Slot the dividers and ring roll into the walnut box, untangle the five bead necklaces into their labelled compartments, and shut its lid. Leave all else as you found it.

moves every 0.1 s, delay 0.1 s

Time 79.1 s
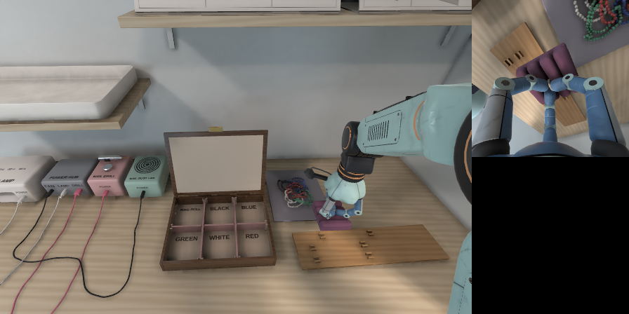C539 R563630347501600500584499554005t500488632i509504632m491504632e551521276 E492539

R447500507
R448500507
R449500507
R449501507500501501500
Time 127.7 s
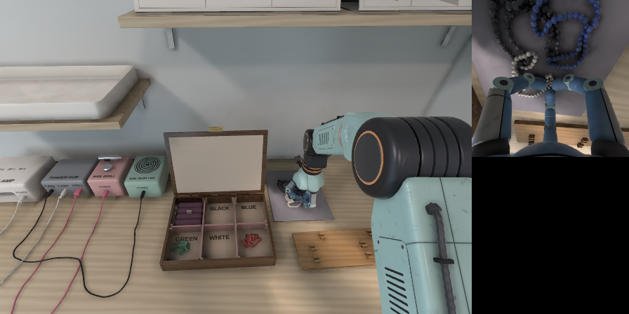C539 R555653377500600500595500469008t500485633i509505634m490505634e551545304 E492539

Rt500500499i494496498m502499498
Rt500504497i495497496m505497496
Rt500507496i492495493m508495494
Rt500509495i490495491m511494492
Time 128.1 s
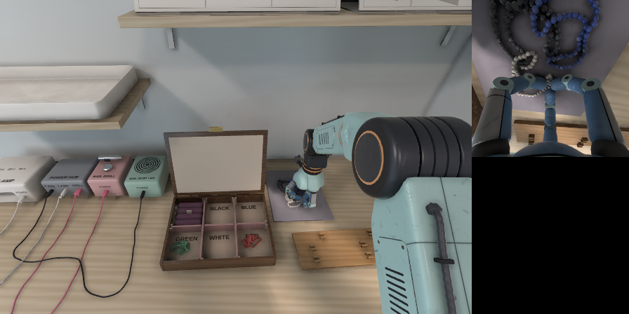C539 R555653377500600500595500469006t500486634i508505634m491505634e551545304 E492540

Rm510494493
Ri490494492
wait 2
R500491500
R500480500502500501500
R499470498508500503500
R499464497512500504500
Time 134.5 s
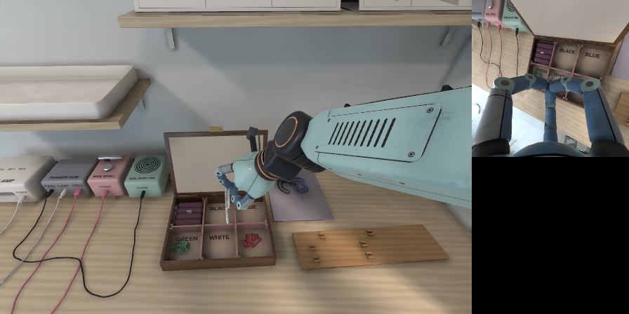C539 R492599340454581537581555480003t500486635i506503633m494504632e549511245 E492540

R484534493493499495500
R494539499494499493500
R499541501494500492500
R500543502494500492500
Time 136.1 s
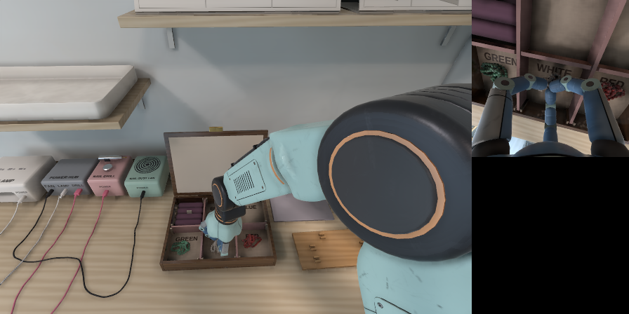C539 R485650338483598512593520470004t500486634i507504632m493505632e529526280 E492540

Rm493503501
Rm497501501
Ri501501500
hold
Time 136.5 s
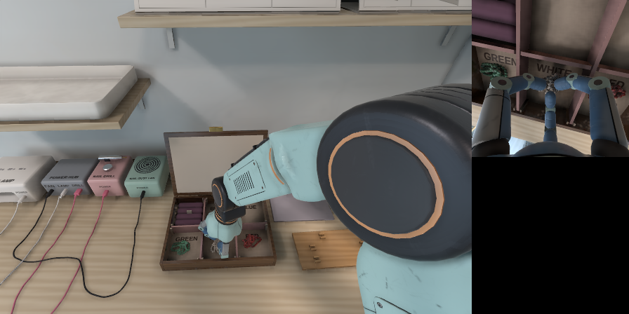C539 R485650337483598512593520470017t500484632i514508632m485508633e529526280 E492539

Rm501500500
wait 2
R501490500502500501500
R504479501504501503500t500494500i505503500m494503500
R515473504506502505500t500492500i507504500m492504500
R528474509508502506500
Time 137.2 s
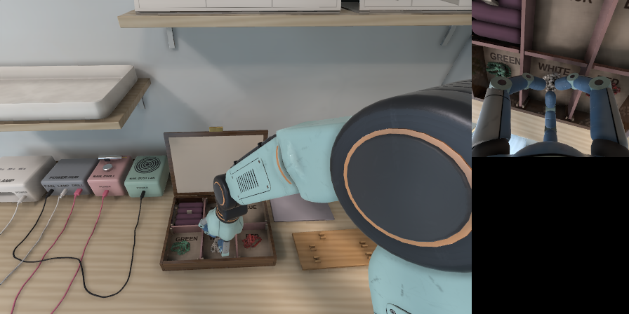C539 R486645338481597515593523470019t500483632i515509632m485509633e531524277 E492540

R540482514508502505500
R547492517507502504500m499501500
R550497519506502504500
R550498518506502503500
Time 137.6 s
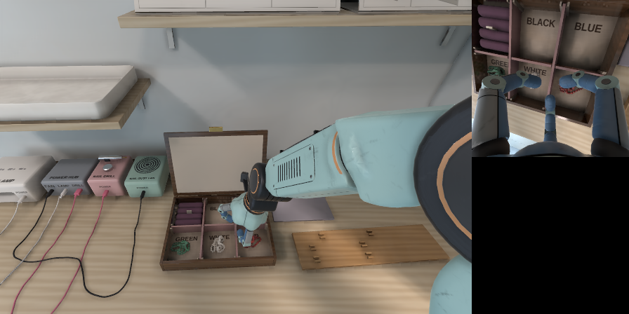C539 R501637344473593526589534471033t500476632i521512632m479512633e540518270 E492539

R550498517506502503500
R549497517506502503500
R548498517506501503500
R549498518507501503500
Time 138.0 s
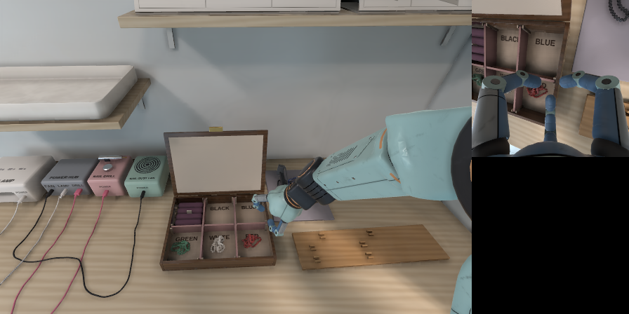C539 R523636352469588535586542471033t500476632i521512632m479512633e546518270 E492539

R549498518507502503500
R548498519505502503500
R545498524502502501500
R540498530498502497500
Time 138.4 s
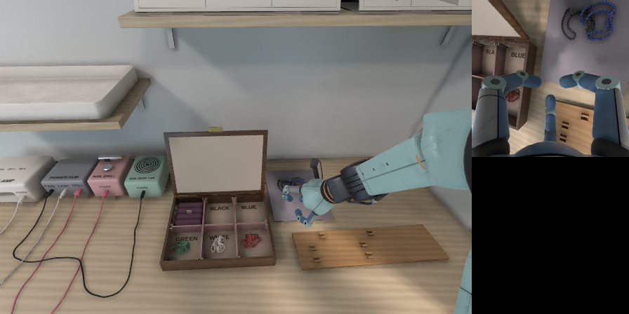C539 R544634360465583543583549474033t500476632i521512632m479512633e552520274 E492539

R530499535492502494500
R521500538488503491500
R513500537486503489500
R508500535486503489500
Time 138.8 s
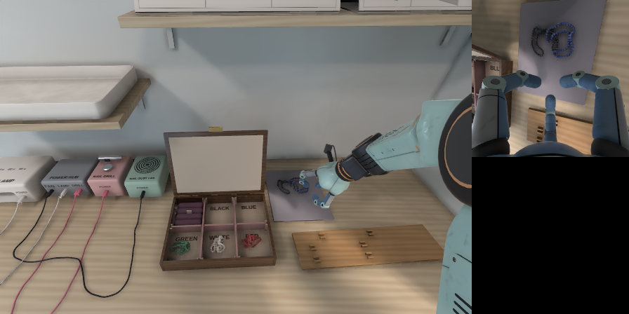C539 R558634374473590535586539466033t500476632i521512632m479512633e557527285 E492539

R506501532486503489500
R505502529486503490500
R504505522487503491500
R502507513490502492500
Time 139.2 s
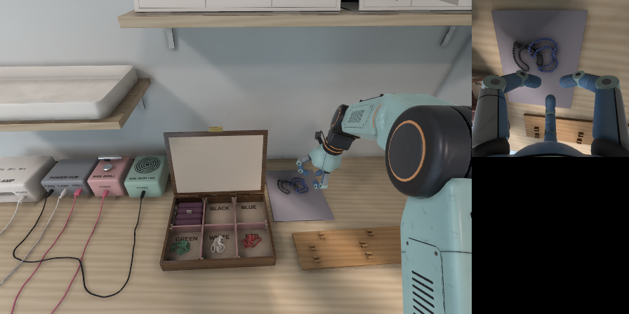C539 R562635388488598514589517457033t500476632i521512632m479512633e556540300 E492539

R501506506493501493500
R500505503495501495500
R500504501497501497500
R500503500498500499500
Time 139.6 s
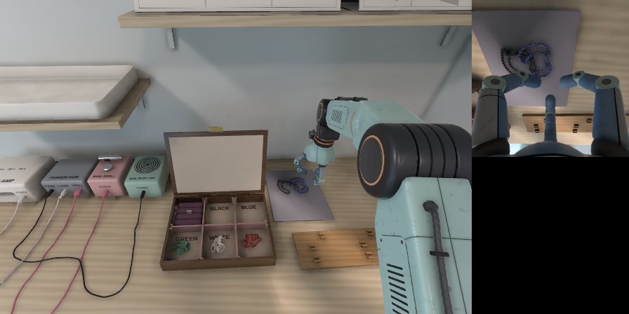C539 R563637391499600502588502453033t500476632i521512632m479512633e555550308 E492539

hold
R500501500
hold
hold
hold
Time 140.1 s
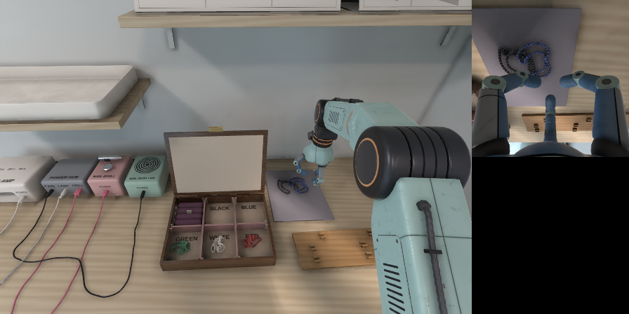C539 R563638391500600500588500453033t500476632i521512632m479512633e555551309 E492539

R500507500500504500500t500496500i503502500m497502500
R500515499500507500500
R500523498500509500500
R500526498500511500500
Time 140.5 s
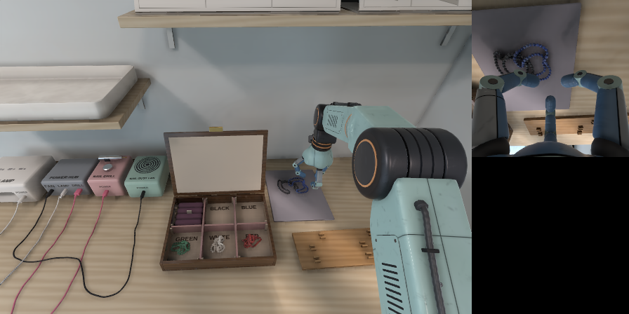C539 R563643391500600500585500447039t500472632i523514632m477514633e555552309 E492540

R500524498500508500500
R500519499500504500500
R499512500
R499508500
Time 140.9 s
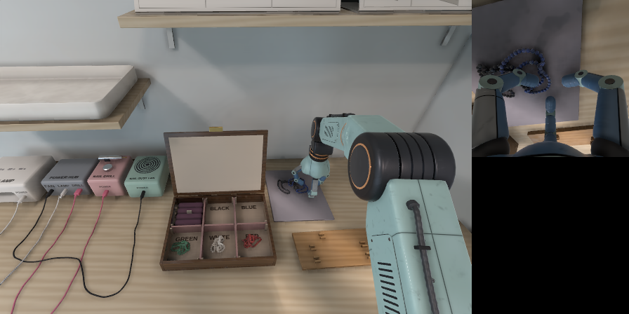C539 R563652390500600500579500439040t500472632i524514632m476514633e555555311 E492539

hold
hold
Rt500500501
R500501500t500507501i496497500m504497500
Rt500506500
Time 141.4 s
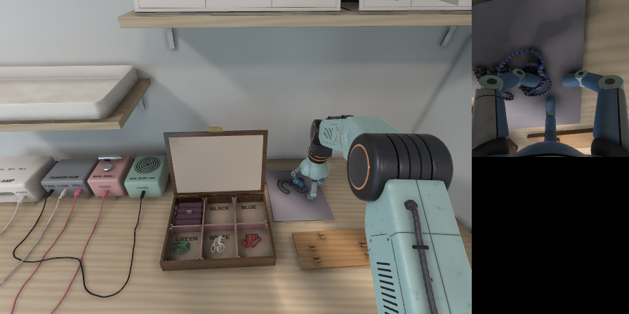C539 R563653390499600500579501439040t500472632i524514632m476514633e555556312 E492539

Rt500505500m504497500
Rt500503500i496498500m505497500
Ri496498500
Rt500503500i496498500m505498500
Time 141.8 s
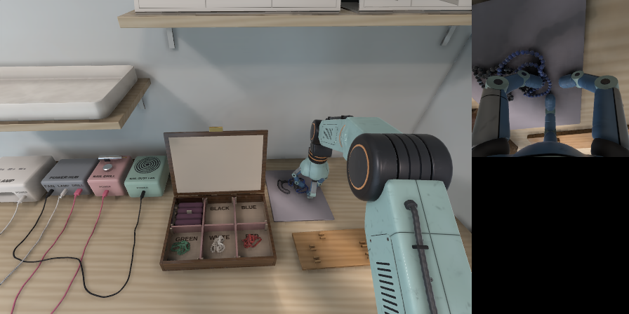C539 R563654390500600500579500439029t500478633i520511632m481511633e555556312 E492540

Rt500504500i496498500m505497500
Rt500504500i496498500m505497500
Rt500504500i496498500m505497500
Rt500504499i496498500m505497499
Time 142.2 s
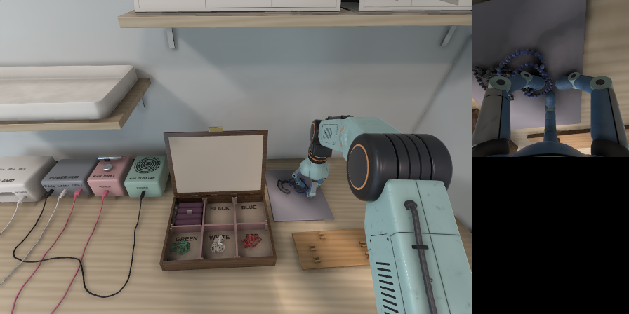C539 R563654390500600500579500439018t500482633i515509632m486508633e555556312 E492539

Rt500505499i496497500m505497499
Rt500505500i496497500m505497500
Rt500505500i496497500
Rt500501499i495497499m501499499
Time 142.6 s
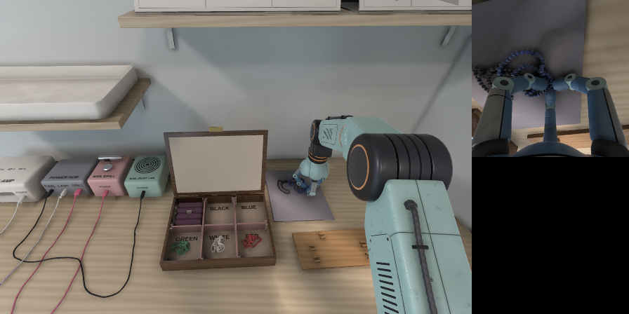C539 R563654390500600500579500439009t500486633i511506633m490506633e555556312 E492540

Ri494497499
Ri496498499
Rt500504498i496498497m505497497
Rt500507497i494497494m508496495
Rt500508496i492496493m510495494
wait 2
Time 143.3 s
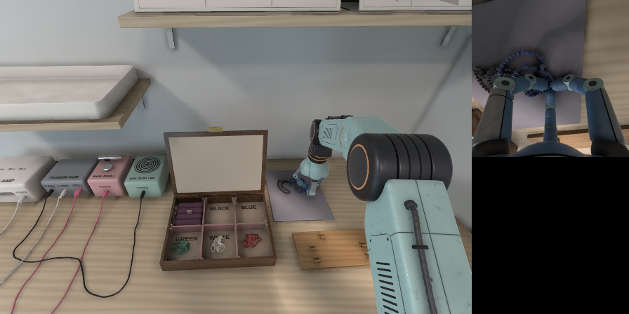C539 R563653391500600500579500439007t500487633i509506633m491506633e555556312 E492540

R500491499501500500500
R500481499502500500500
R500470499507500502500m509494493
R499463498513500504500
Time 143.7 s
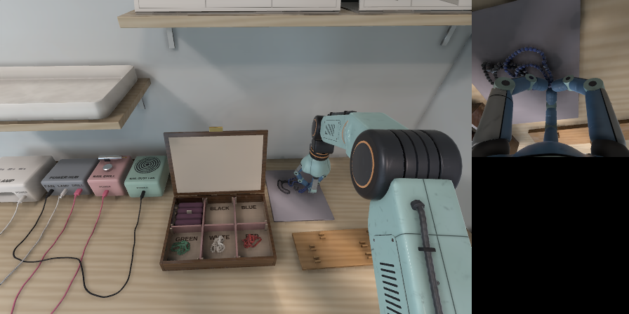C539 R563648390499600503579502439005t500487633i509506633m493506633e555553310 E492539

R498460497516501505500
R498460497516500505500i493495494
R498460498516500505500
R498460497517500505500
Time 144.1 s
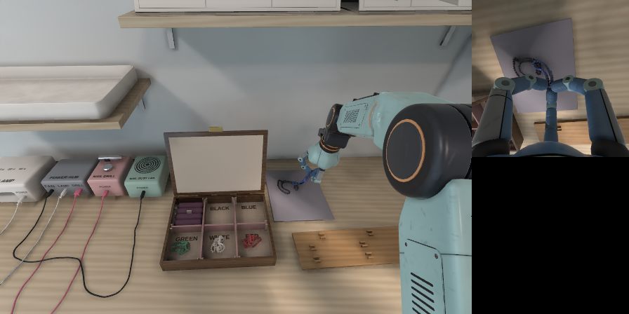C539 R562631390492596526578522442005t500487634i508505632m494506633e555537297 E492539

R498461497517500505500i493495495
R498461497517500505500
R498464498515500505500
R498467498514500504500t500508495
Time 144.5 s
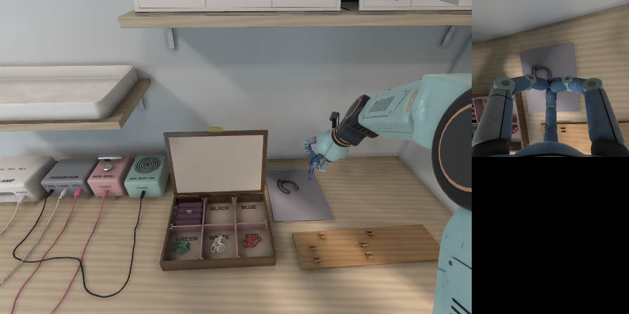C539 R561613389485585550575542450004t500487634i507504632m494505632e554525283 E492540

R498476498511500503500
R499483499507500502500
R499488500505500502500
R499491500504500502500
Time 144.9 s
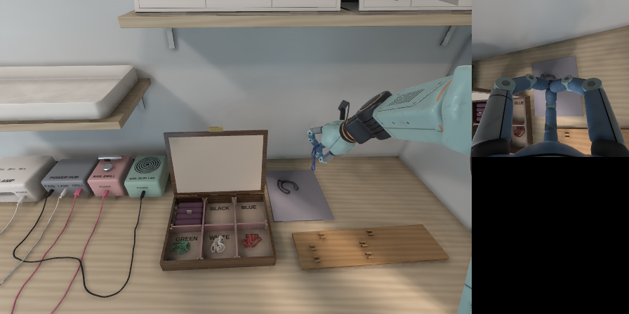C539 R560603389482576562573552457003t500487634i507504632m494505632e553520274 E492539

R500495499
R500499500501500500500
hold
R500500500
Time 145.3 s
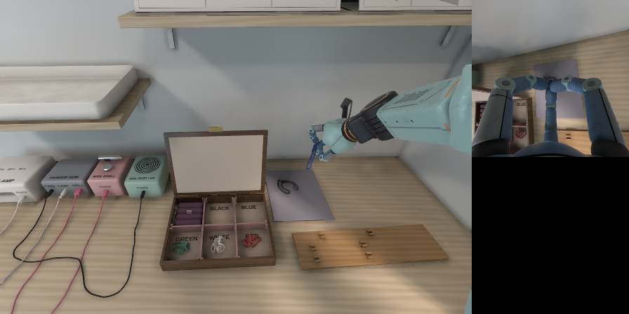C539 R560601389481574564573555458003t500487634i507504632m494505632e553519272 E492539

hold
hold
hold
hold
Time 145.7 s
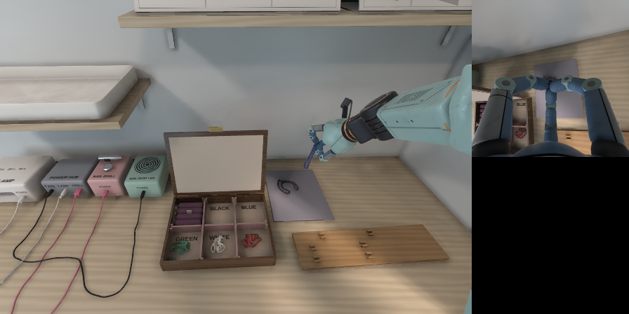C539 R560601389481574564573554458003t500487634i507504632m494505632e553519272 E492539

hold
hold
hold
hold
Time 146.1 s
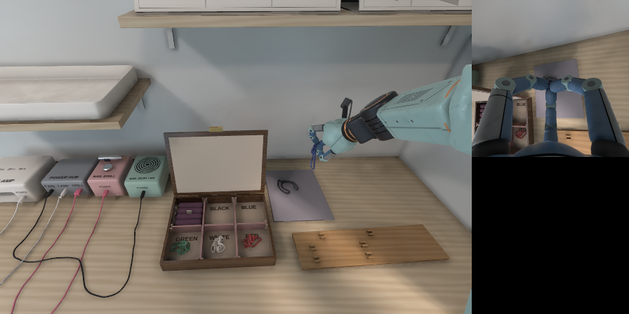C539 R560601389481574564573554458003t500487634i507504632m494505632e553519272 E492539

hold
hold
hold
hold
